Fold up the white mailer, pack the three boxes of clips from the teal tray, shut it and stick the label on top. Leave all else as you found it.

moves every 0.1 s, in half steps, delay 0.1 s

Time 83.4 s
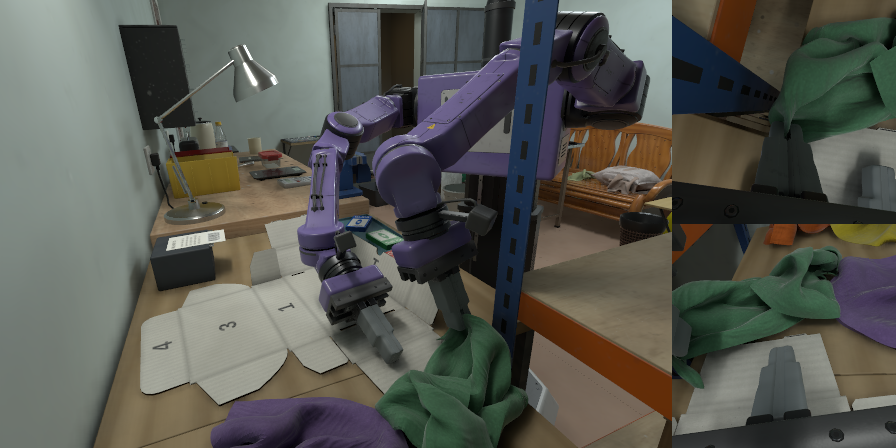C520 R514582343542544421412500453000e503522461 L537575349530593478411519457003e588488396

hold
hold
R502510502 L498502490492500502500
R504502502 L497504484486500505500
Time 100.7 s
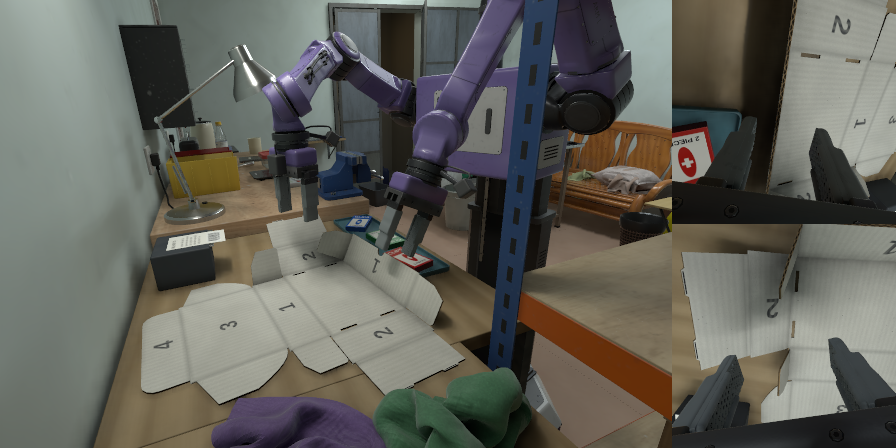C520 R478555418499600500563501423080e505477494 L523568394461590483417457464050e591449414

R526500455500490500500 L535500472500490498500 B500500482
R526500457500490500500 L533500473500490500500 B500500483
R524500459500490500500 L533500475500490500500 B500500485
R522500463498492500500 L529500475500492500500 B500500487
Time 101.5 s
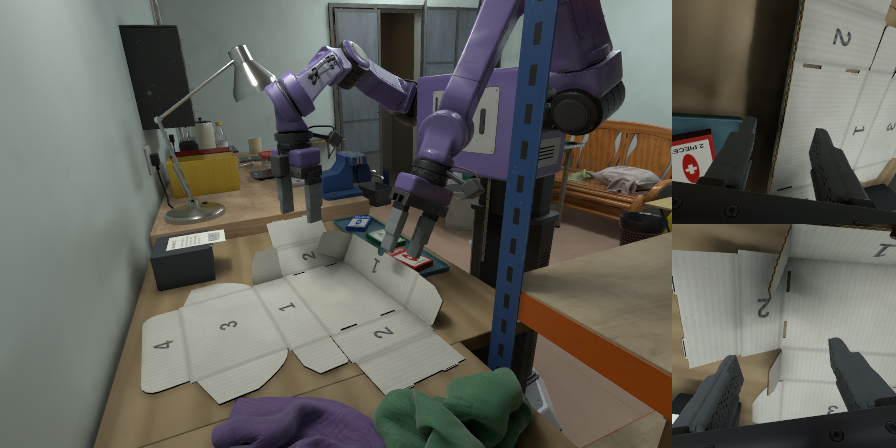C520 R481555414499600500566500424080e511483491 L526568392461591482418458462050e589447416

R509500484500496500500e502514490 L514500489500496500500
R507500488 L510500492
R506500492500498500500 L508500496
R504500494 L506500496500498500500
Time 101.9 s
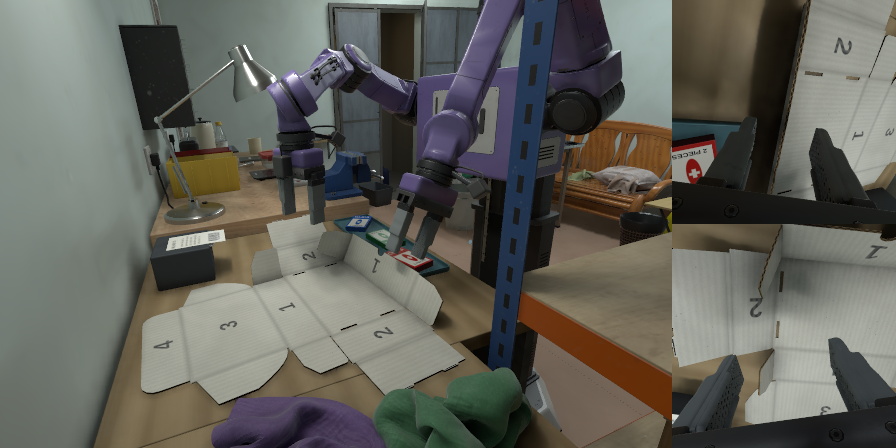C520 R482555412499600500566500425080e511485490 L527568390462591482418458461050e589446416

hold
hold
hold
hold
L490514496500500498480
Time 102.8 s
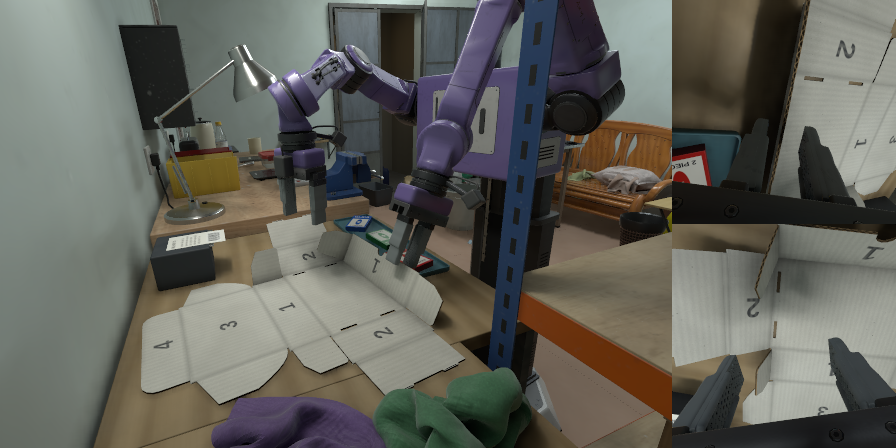C520 R482555412499600500567501426080e512485489 L523573388464591482418460460030e583451413

L490514496500500498470
L498502500500500500500
hold
hold
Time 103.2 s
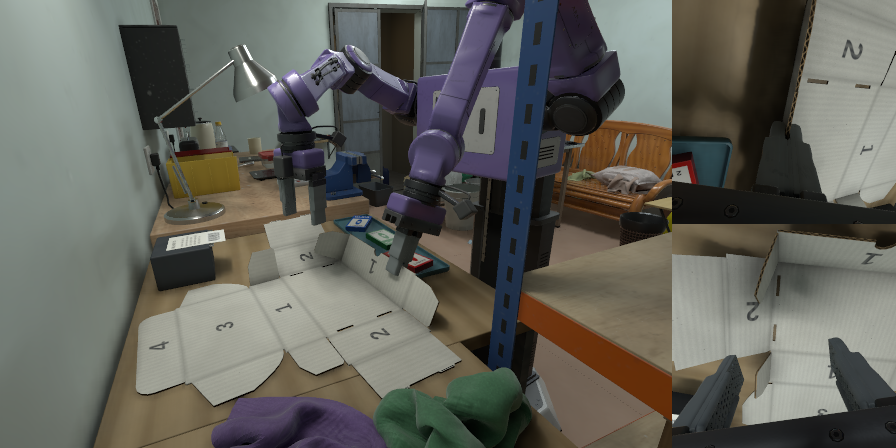C520 R482555412499600500567501426080e512485489 L522575388464592482418460460002e581452413

hold
hold
hold
hold
Le504500490
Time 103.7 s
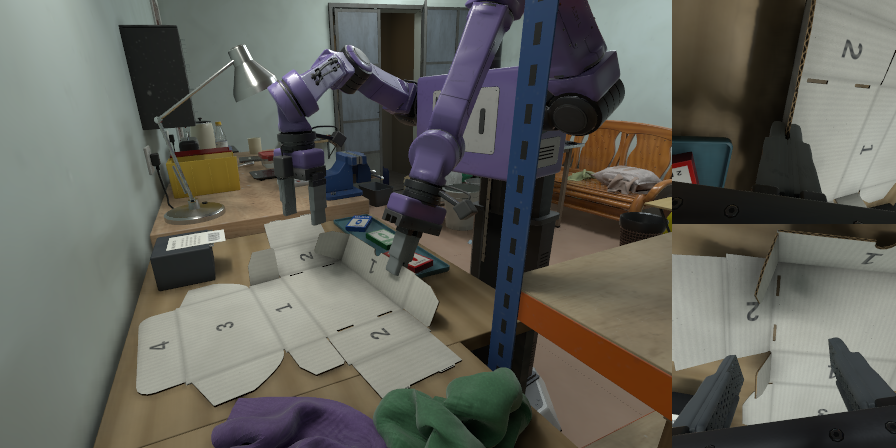C520 R482555412499600500567501426080e512485489 L522575388464592482418460460002e581452413

hold
Le509500478
Le513502469
Le518504457
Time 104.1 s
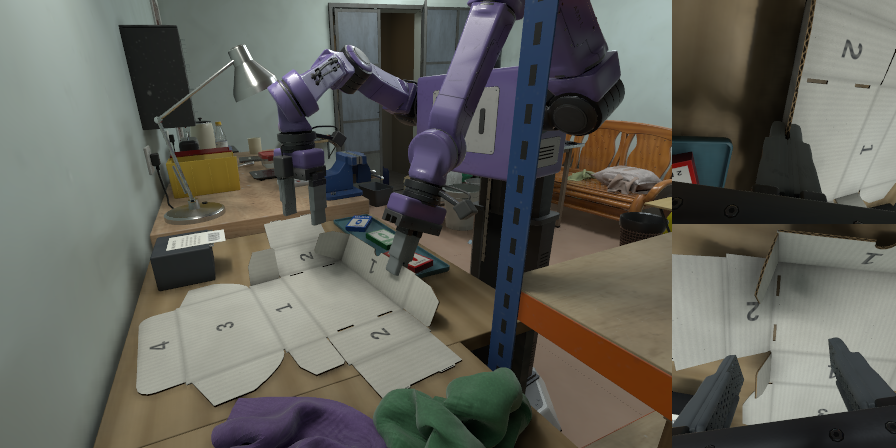C520 R482555412499600500567501426080e512485489 L522575388464592482418460460002e582452410

Le523506441
Le533512422
Le540520408
L500498500e537520422
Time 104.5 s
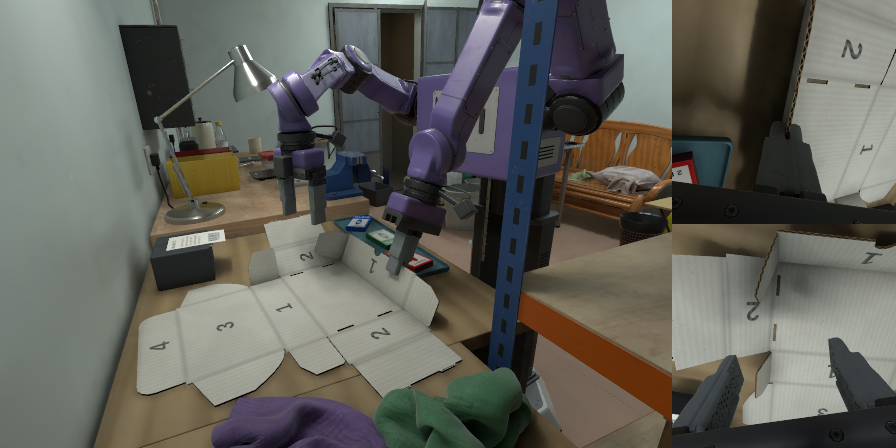C520 R482555412499600500567500426080e512485489 L522575388464592482418460460002e587454398

L500494500e528512451
L496492510500496500500
L491494526500490500500
L482496547500484500500
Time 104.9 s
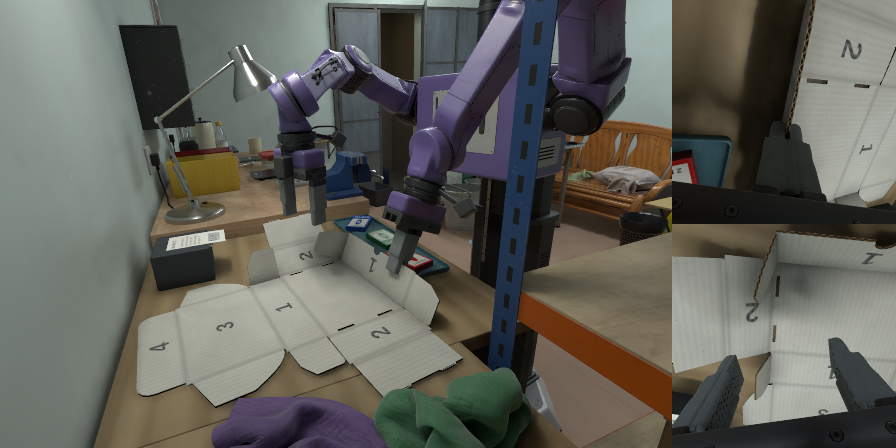C520 R482555412499600500567501426080e512485489 L521574389465592481419460458002e589455394

L477498563500478500500
L473500573500476500500
L473500575502474500500
R500514500 L477500571502476502500e464504556
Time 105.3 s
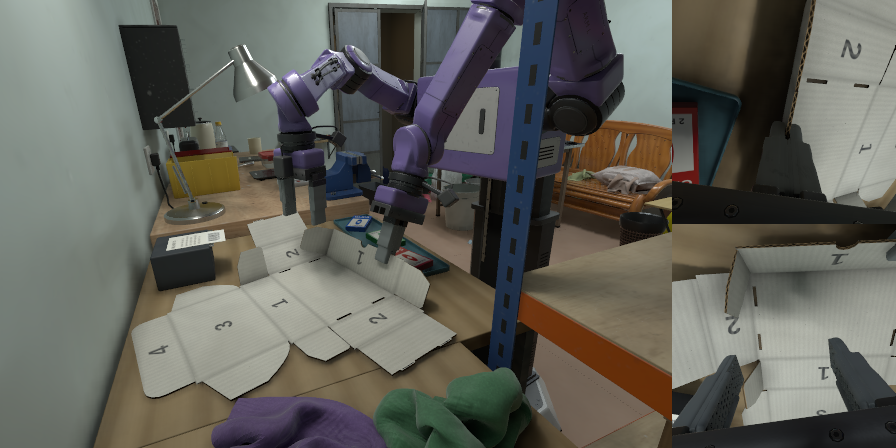C520 R482555412499600500567501426080e512485489 L517574401468592476425460447002e581454405

R500534502 L481500561502480502500
R500562502 L486502543500486502500
R500582502 L491504522
R500596502 L496504508
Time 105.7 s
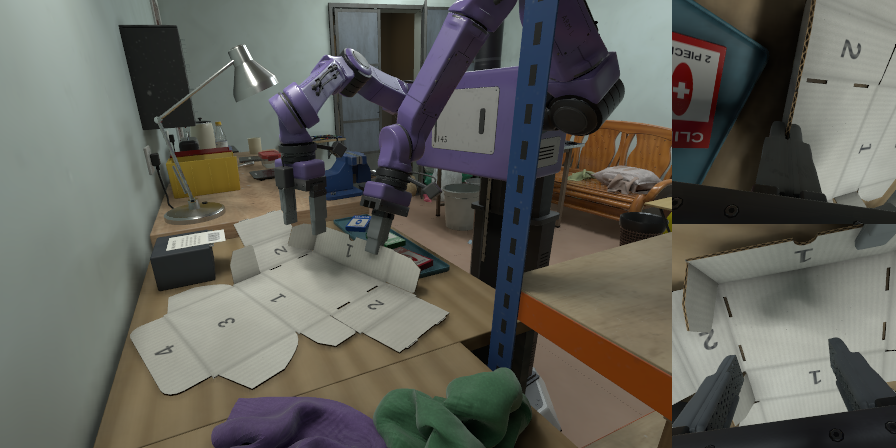C520 R482564412499600500567500425080e511489488 L514575409470592473432460439002e577455412

R498600502 L498502502502500500500
R500594502500500498500
R498582502 L500500500502500500524
R500560502 L500500500500500500500
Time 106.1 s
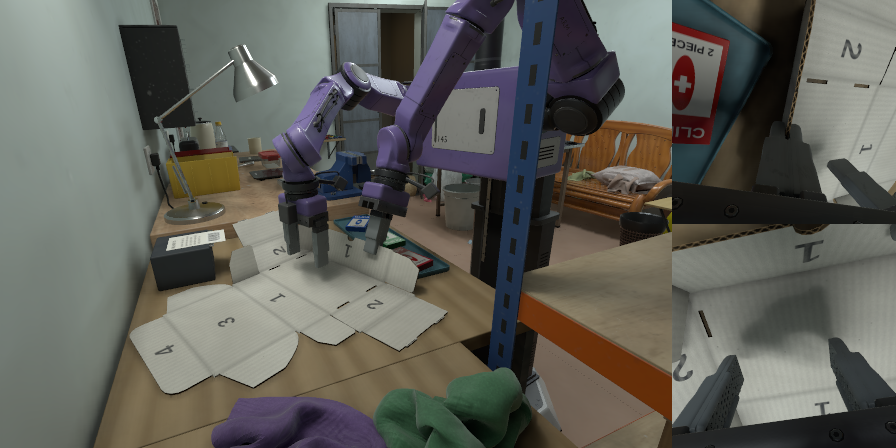C520 R482581413500600500567500425080e510497486 L514575409470592474432460439002e577455412

R500540502
R500526500 L506488504500498500500
R500522500 L512466507502494500500
R500524500 L522456503508474500500
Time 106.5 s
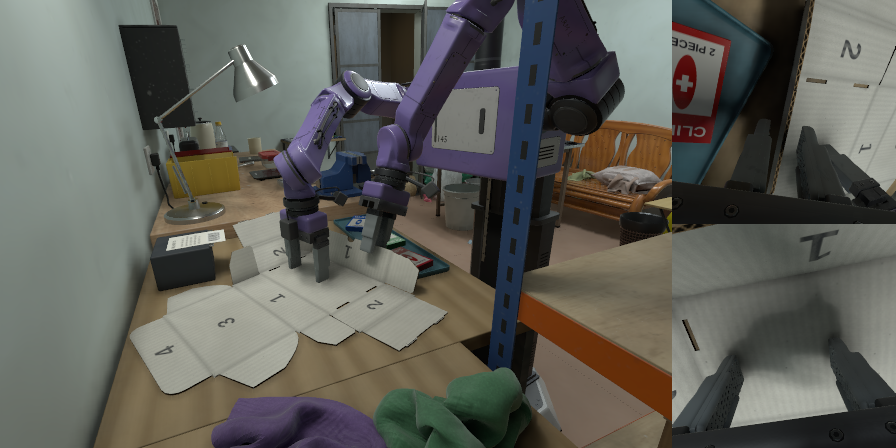C520 R481585413500600500567500425080e510500485 L515573410470592473433460438026e578454412

L530462493514448499474
L533478481522426497500e529488479
L535490474526414497500e523494473
L533502473528410499500e515500473
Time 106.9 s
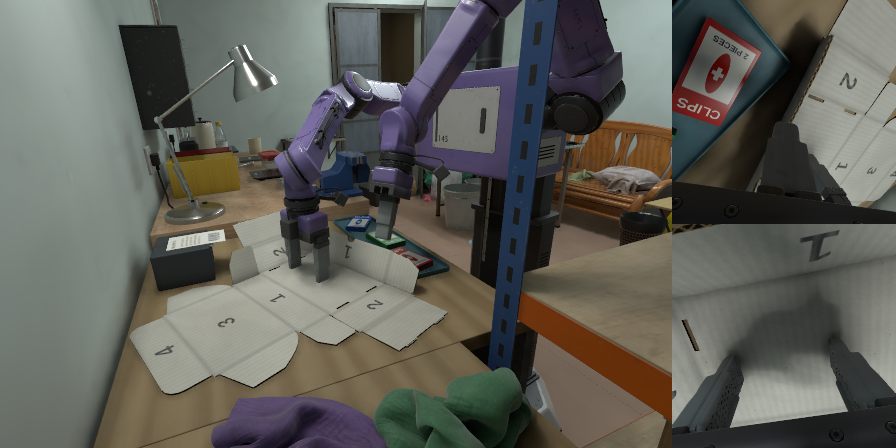C520 R481585413500600500567500425080e510500485 L521567408481595474461469414000e584451409

L533512473528410501500e509502482
L531524477526410503500e501504488
L531536479526410503500
L531544481524410505500
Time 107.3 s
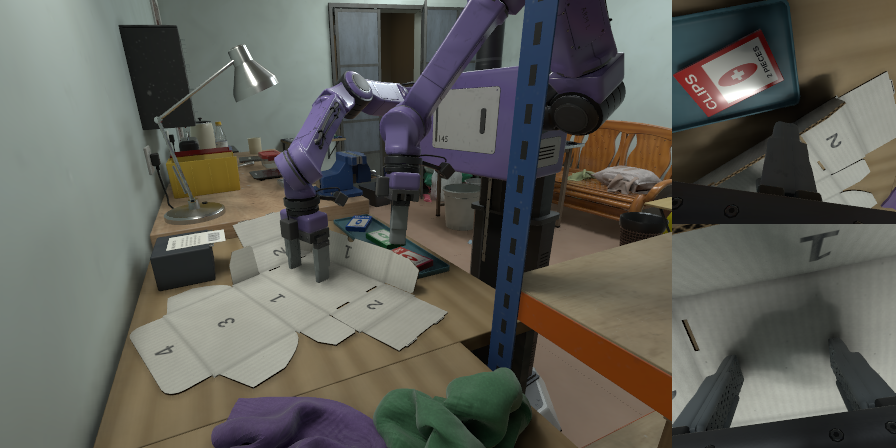C520 R481585413500600500567500425080e510500485 L528570404491598483513484402000e585452406

L531548481524412505500
L525544483520420505500
L521538487518432505500
L509526474512454503500
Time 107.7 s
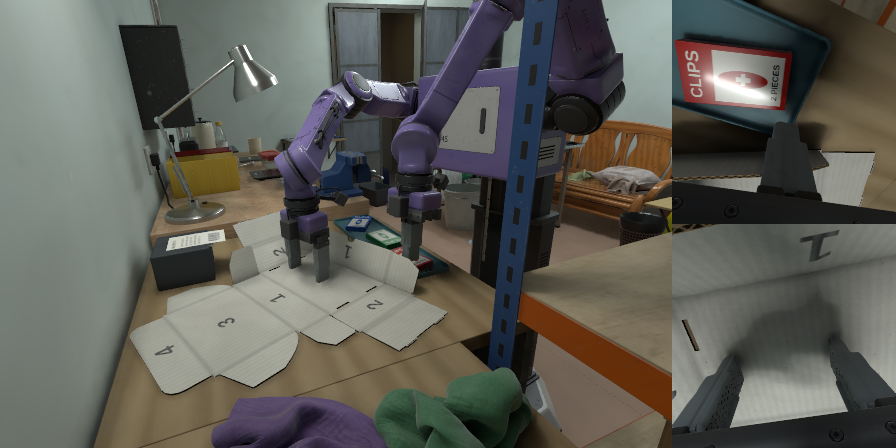C520 R481585413500600500567500425080e510500485 L533578402494600492559497419000e582453405

L494516450
L479506431508492504500
L471498427514500509500
L459494440521502513500e545536398
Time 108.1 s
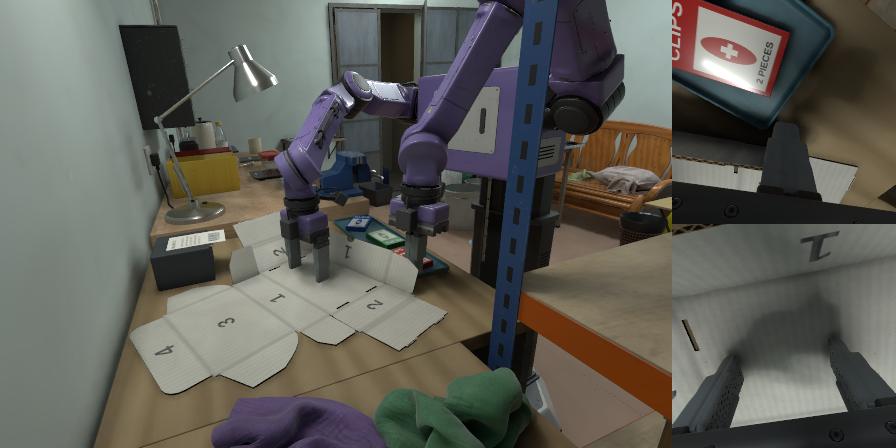C520 R481585413499600500567500425080e510500485 L531578393492600497567504426000e585456396

L446496458525502515500e538546404
Re494514502 L435494481523502511500e521550425
L426490497520502507500e500548450
L420492508516502501500
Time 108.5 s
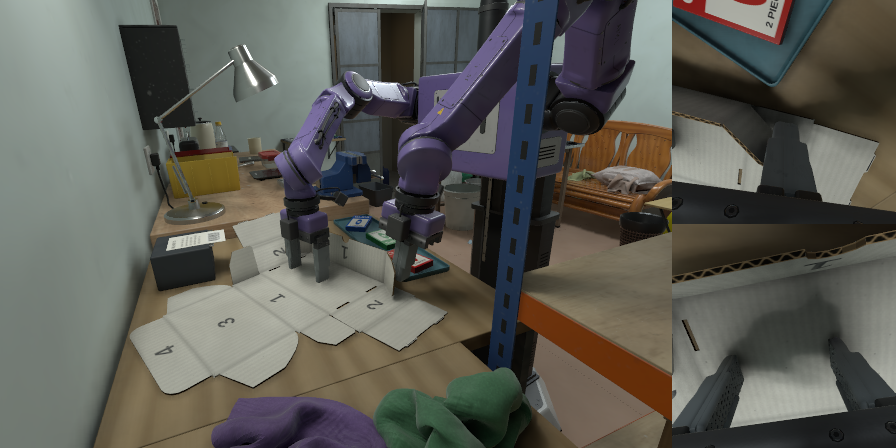C520 R481585413500600500567500425080e510501485 L522577388485598511565519427000e589465382

L418496512514500495500
L429504519508500494500
L445508532
L468512545502500498500
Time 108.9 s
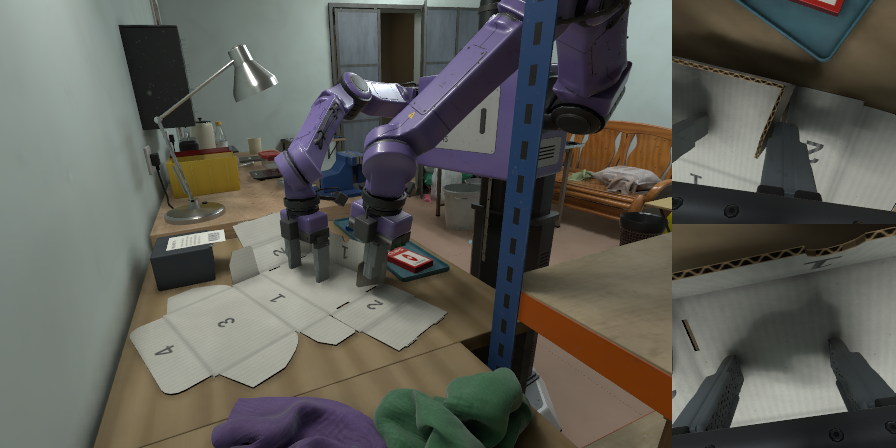C520 R481585413500600500567500425080e510501486 L510577392488598517566521427000e582471382

L486516553
L495512528
L495500484
L504492452
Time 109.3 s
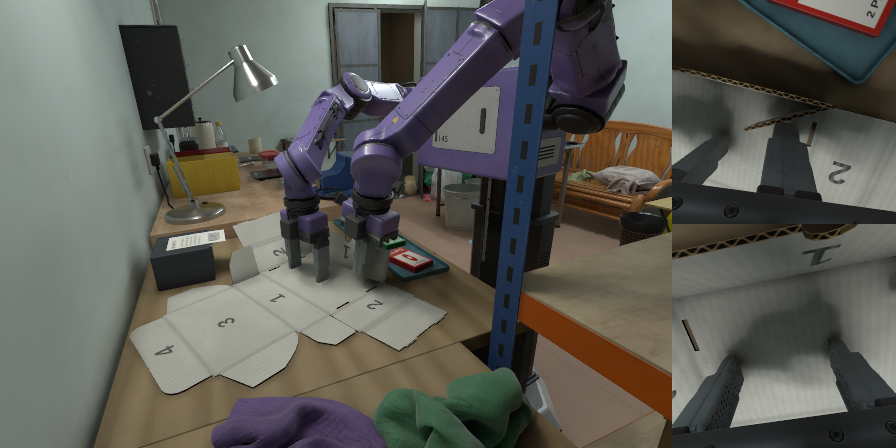C520 R481585413500600500567500425080e510501485 L509578397488598517566521428000e579471384

L523490443500500504500
L546492454492500498500
L560488463481500489540
L566492455475504481500e513460527
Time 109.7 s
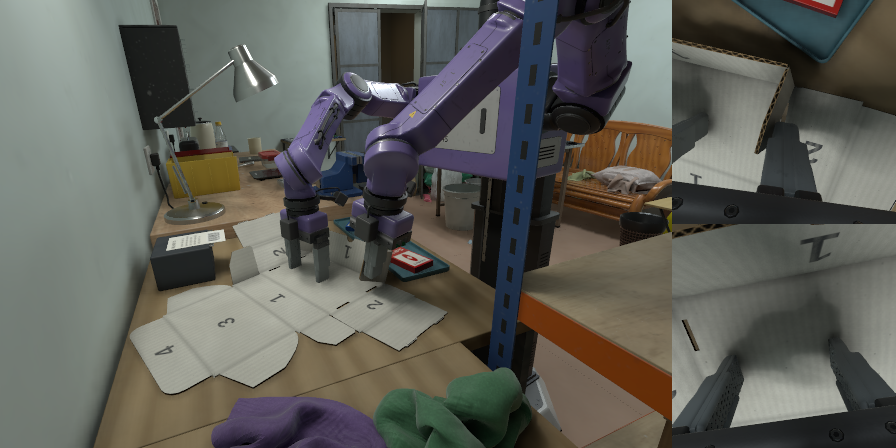C520 R481585413500600500567500425080e510501486 L517575388490599511566515426021e584467383

R500524500 L565502431477508479500e515476511
L554518408485512487500e521504479
L537530392496514494500e528530453
L523536395502514500500
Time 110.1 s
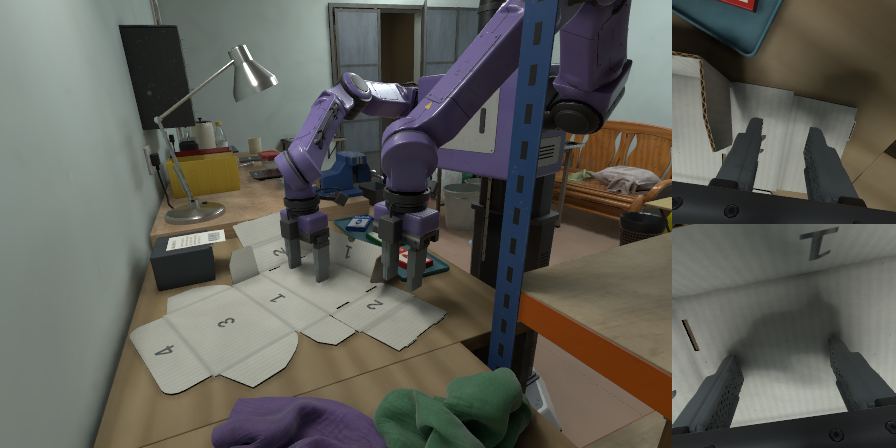C520 R481585413500600500567500425080e510501485 L525577376497600504562505422040e588466381

L514534407504512504500
R496504496 L500504492500500498500
hold
R496504496500500500500 L498504494500500500500
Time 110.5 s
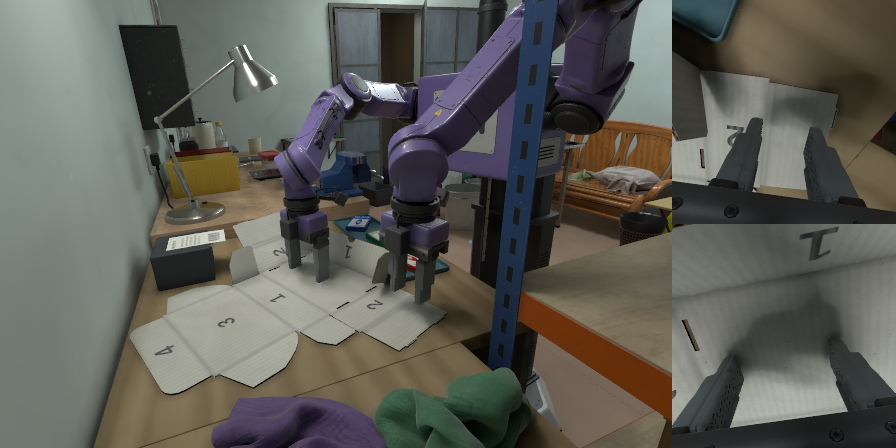C520 R481585413500600500567500425080e510501485 L526578373498600504561504421040e589467380

hold
hold
hold
L502504500502500498500e494496506
L504506506504502496500e483492519
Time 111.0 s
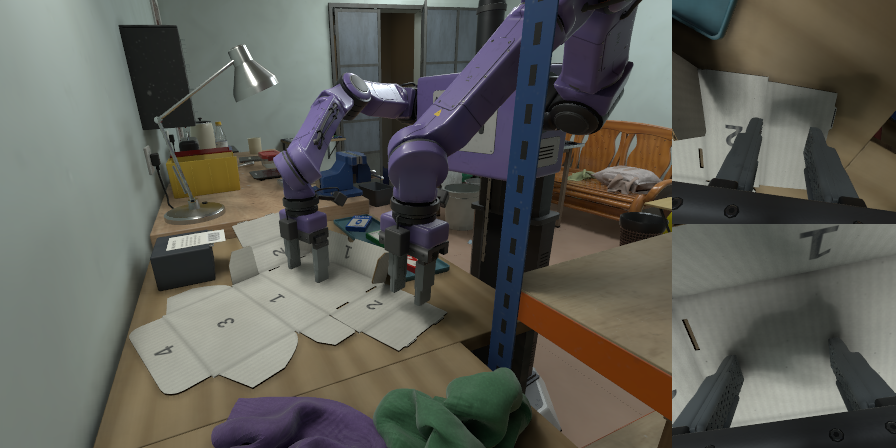C520 R481585413500600500567500425080e510501485 L526578373497600504561505421040e588467380

R500504498 L509508512504502494500e470484537
L507508514504502496500e459478558
L504504510e451476572
L500498500500500500500e451478578
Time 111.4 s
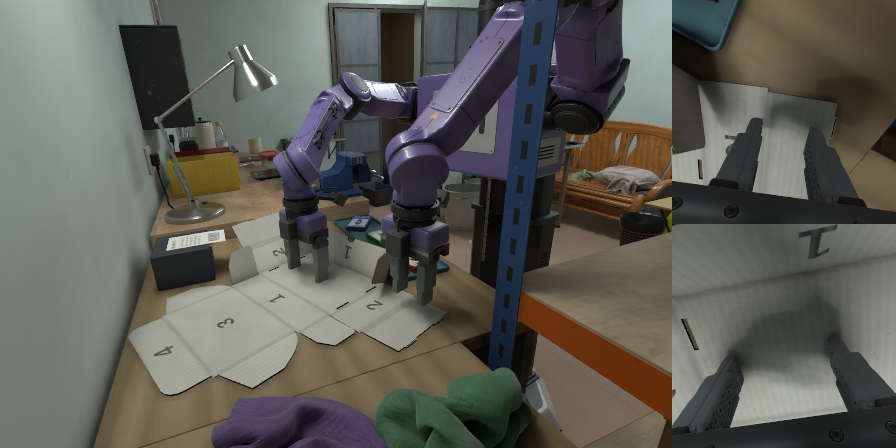C520 R481585412500600500567500426080e510501485 L527579375500600506561505421040e582463388

L494494490496498504500e457484574
L489492486e469490559
L489494488496498504500e480494539
L494496494
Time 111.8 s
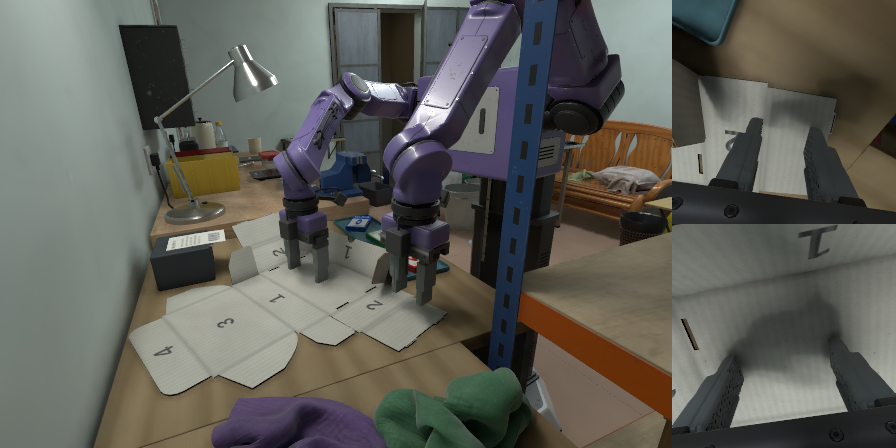C520 R481585412500600500567500426080e510501485 L526578373498600504561505421040e576461399

hold
hold
R500510500 L503508480500504502500
R500516500502500498500 L506516460502506504500
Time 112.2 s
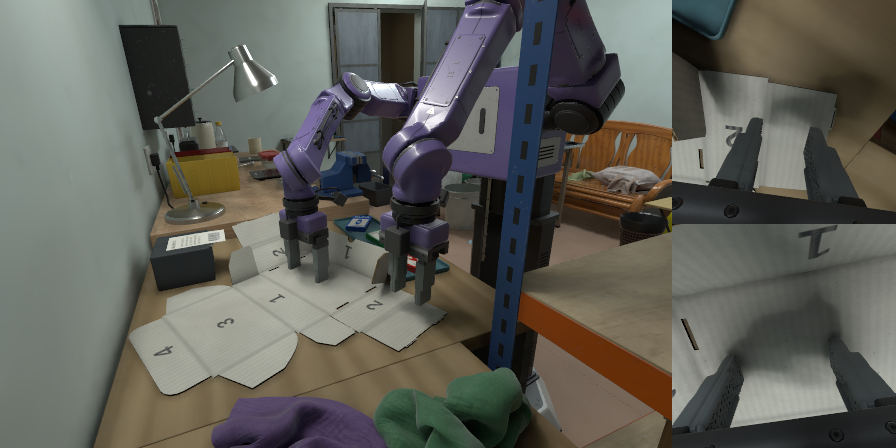C520 R481585412500600500567500426080e510501485 L526578373497600504561505421040e576461399

R500522500 L509522442504508504500
R500526500 L507526440504508504500
R500528500 L502530460
L495534484
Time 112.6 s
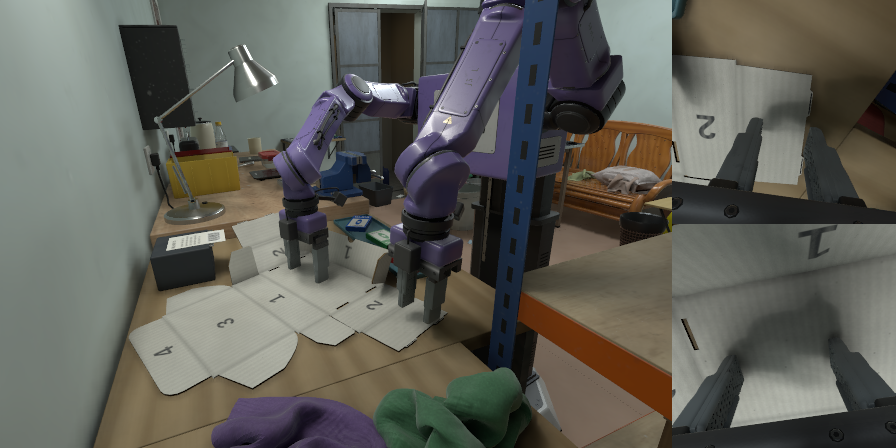C520 R481585412500600500567500426080e510502485 L528582364495600506557508418040e577466391

L490530498
L488524505
L484514509
L483508513
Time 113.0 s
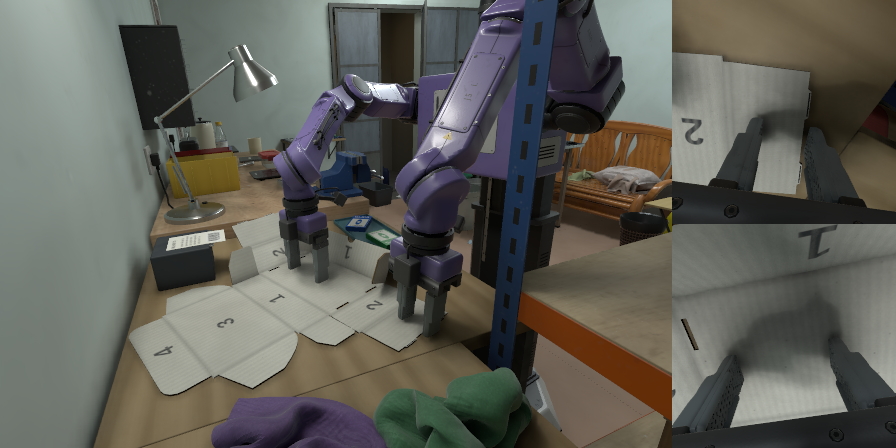C520 R481585412500600500567500426080e510502485 L527585364495600506557508418040e575468390

L482504511
L482502511
L484498509
L484492509
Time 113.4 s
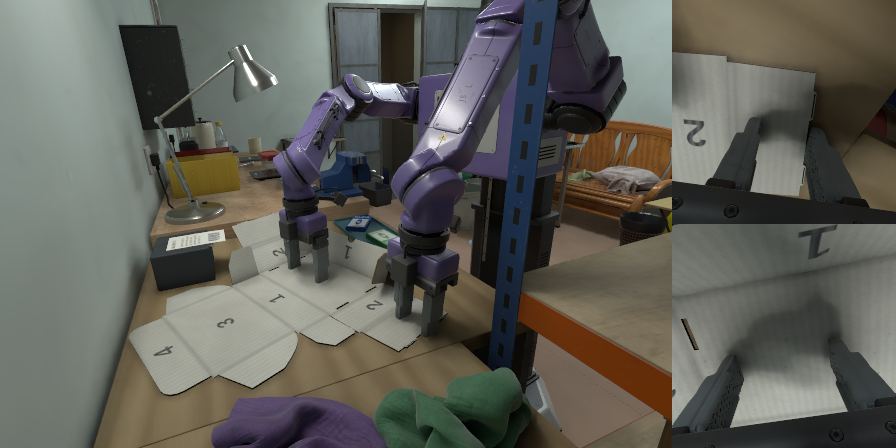C520 R481585412500600500567500426080e510502485 L526585365496600505558506418043e574468392

R500528500 L484486509498502508500
L484480511493502514500
L481474513485502523500
R492506498500500500500 L496508496502500496500
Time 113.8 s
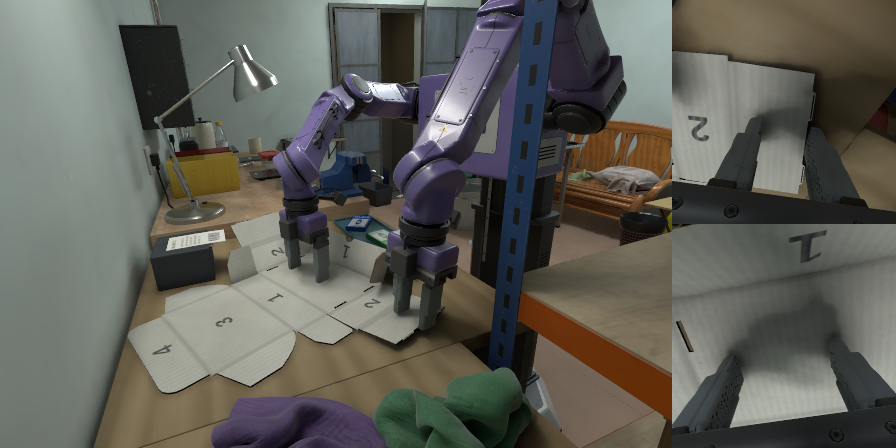C520 R481585412500600500567500425079e510502485 L525582366490599500557506418041e576464395

hold
hold
L500506494
R500504500
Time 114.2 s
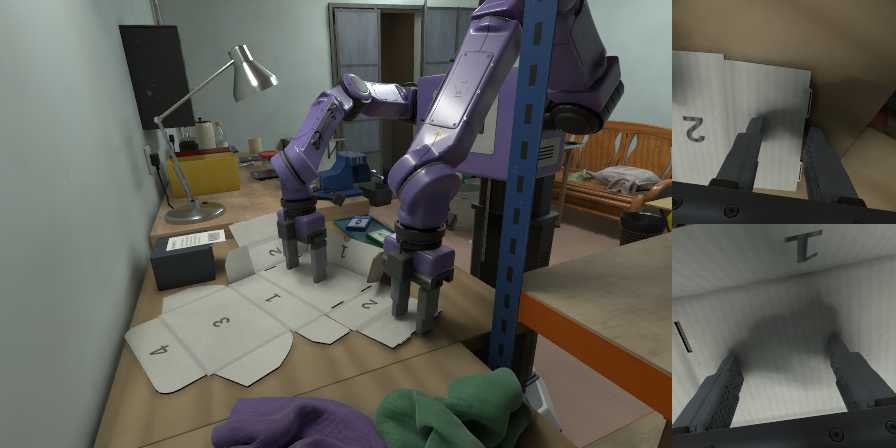C520 R480585412500600500567500426080e510501485 L525584365495600503557506418040e575467393

R500506500 L502500500502500500460
R502508500 L500506498504500500500
R502510502500500500500 L500512496508500498500
R502516502 L498512498506500498510
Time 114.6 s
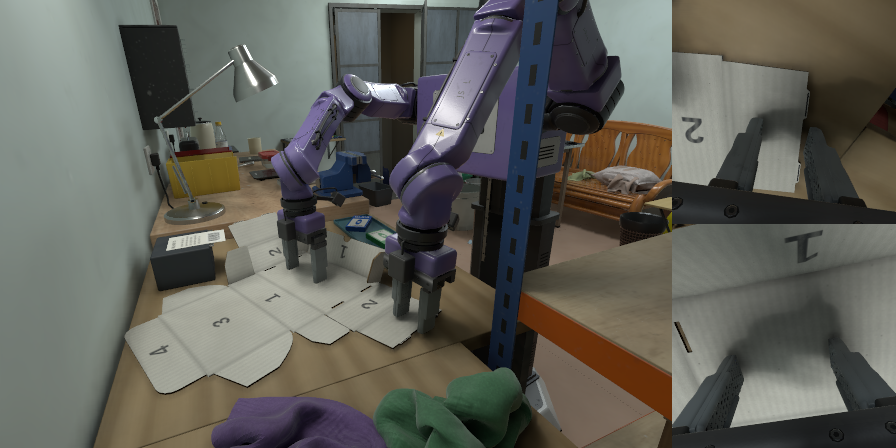C520 R480585412500600500567500426080e510502485 L525585365495600506557508418040e575468391

R502520502
L492504506
L490504508
L488504509500500500490
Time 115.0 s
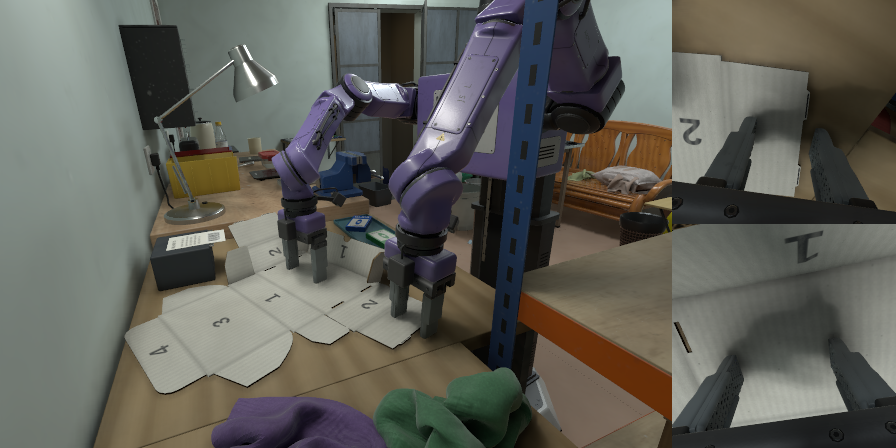C520 R480585412499600500567500426080e510502485 L525585365496600506557508419050e574468391

R502520502
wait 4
R504526502
R506532502 L494502502
R506534502 L492502504
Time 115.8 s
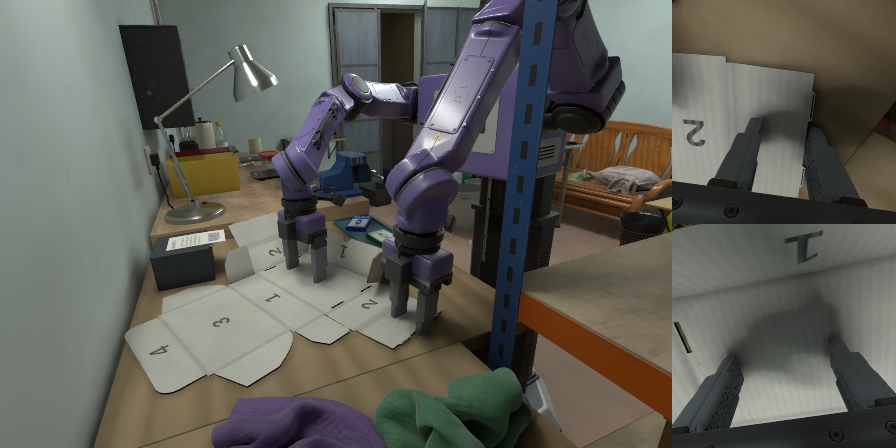C520 R480585412499600499567500426080e510502485 L524585366496600506558507419041e574469392

L490502506
L488502507
L486502509
hold
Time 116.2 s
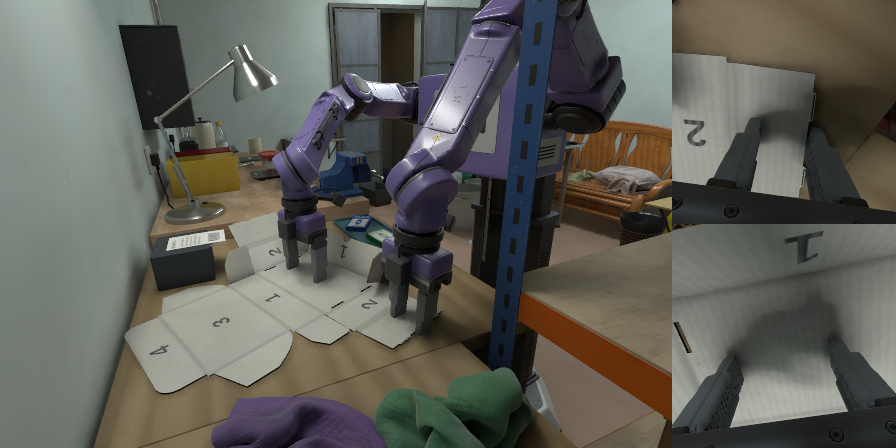C520 R480585412499600499567500426080e510502485 L524585366496600505558507419042e574469392

hold
hold
L488498507
L488494507
